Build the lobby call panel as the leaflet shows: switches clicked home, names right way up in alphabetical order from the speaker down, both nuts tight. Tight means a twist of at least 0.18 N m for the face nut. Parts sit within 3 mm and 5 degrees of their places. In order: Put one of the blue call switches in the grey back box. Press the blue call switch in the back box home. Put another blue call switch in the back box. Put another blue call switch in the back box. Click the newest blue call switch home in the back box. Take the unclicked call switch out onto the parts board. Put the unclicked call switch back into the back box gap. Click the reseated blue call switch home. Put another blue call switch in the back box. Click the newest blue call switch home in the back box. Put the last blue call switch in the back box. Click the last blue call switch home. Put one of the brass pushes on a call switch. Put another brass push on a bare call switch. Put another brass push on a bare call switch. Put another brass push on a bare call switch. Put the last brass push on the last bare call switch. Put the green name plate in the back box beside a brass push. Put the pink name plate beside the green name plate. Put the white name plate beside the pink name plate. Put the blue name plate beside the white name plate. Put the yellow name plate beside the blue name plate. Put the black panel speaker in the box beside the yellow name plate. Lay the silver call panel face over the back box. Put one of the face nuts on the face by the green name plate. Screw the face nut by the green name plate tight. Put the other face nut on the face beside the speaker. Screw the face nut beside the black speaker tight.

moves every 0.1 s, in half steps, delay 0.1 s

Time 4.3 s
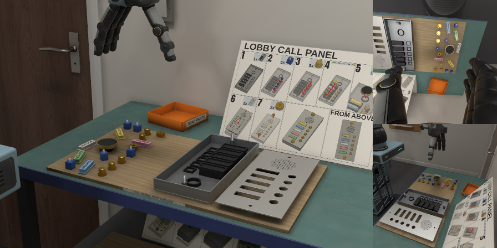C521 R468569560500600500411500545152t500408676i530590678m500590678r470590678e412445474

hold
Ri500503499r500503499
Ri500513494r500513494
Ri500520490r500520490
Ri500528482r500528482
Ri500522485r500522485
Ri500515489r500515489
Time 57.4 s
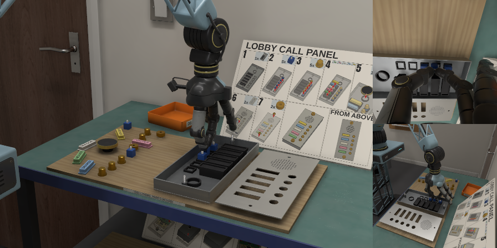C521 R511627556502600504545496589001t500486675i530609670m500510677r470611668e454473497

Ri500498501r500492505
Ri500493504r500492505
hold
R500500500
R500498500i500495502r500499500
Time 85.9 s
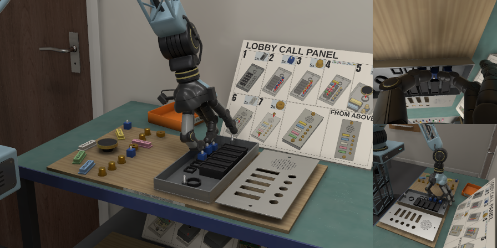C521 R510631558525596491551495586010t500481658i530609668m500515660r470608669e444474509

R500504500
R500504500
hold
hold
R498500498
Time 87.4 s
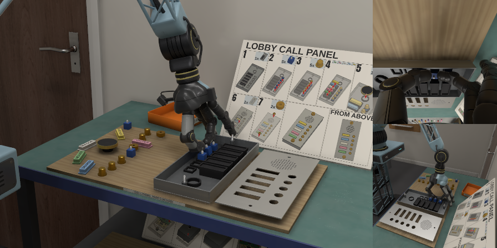C521 R510633558524596488550498587010t500481658i530609668m500515660r470608669e445476511

R500500500
R500500500500500502500
hold
hold
hold
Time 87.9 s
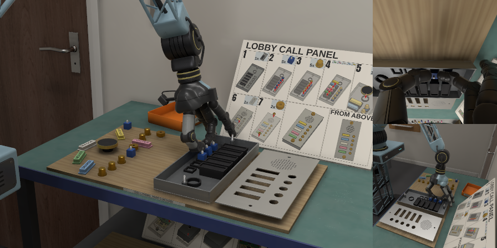C521 R510633558522597487550500587010t500481658i530609668m500515660r470608669e446477511

R498500498502500498500
hold
R498498498500498502500
R500500498499498506500
R502500500499498508500
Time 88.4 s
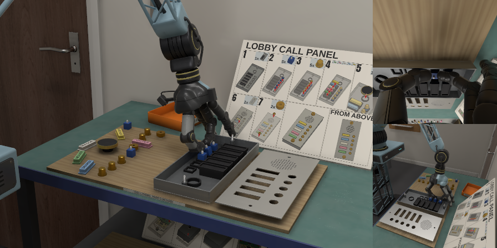C521 R510633558522597488549500587010t500481658i530609668m500515660r470608669e446476510

R502500500499498508500
R502500500499498510500
R502500500499500510500
R502500500501500506500
hold
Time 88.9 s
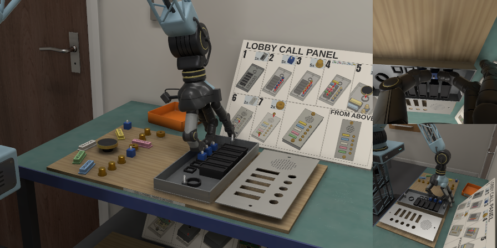C521 R510633558514598487548504588010t500481658i530609668m500515660r470608669e452478507

R500500500500500502500i500505497m500495498r500505497
hold
Ri500505497r500505497
Ri500505497r500505497
Ri500505497r500505497
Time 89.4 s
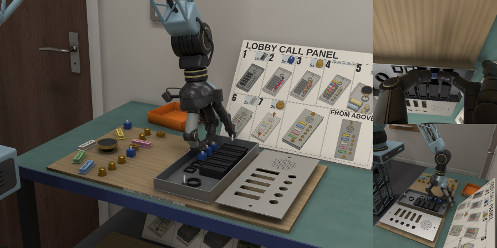C521 R510633558513598488548505588010t500481658i530614665m500515660r470613666e453478506

Ri500505496r500505496
hold
Rt500503498i500500499m500496498r500502498
Rt500501499i500502499m500499499r500500501
Rt500499500m500501500
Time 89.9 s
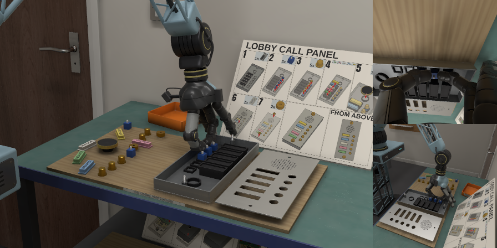C521 R510633558513598488548505588010t500481658i530615665m500515660r470619661e453478506

Rr500498502
Rt500498500m500502500
hold
Rt500498500m500503500
Rm500503501
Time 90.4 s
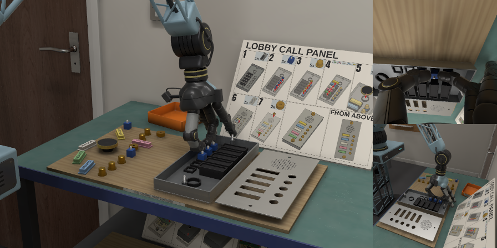C521 R510633558513598488548505588014t500479658i530619662m500516660r470617663e453478506

Rm500504501
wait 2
Rm500503501
hold
R500498500
R502494500
R502490498506498501500m500502501
R504488498512498503500i500502498m500499500r500503498
R509486495519498506500i500504497r500505496e526486447
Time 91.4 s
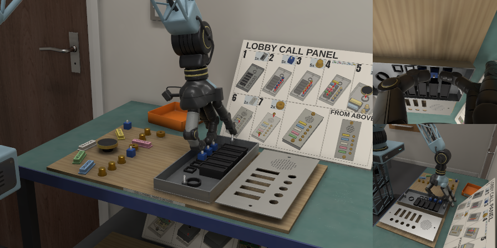C521 R510632558513599489547503588018t500479658i530619662m500520661r470617663e453477505

R510488499523498507500t500501500i500505496r500505495e535488436
R510490497521498508500r500504496
R506494497515498506500i500502498r500504496
R502498502508500503500
Rr500505496
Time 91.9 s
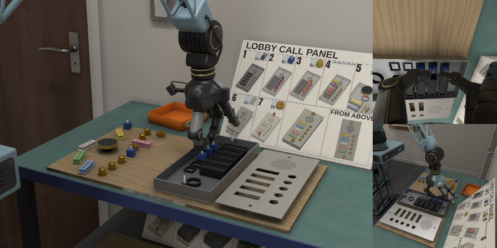C521 R512629558508599506545491589016t500479658i530624658m500519660r470620661e459474491

R500498500i500503497r500505496
Rr500505496
Rr500502498
hold
Ri500504496
